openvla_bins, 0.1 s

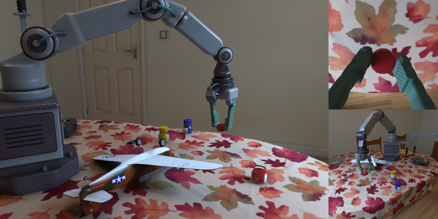R 183 46 849, 5 95 32, -65 -21 73, 30. Camera 1115, 0 -97 -25

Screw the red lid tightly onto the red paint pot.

132 131 115 123 93 114 0
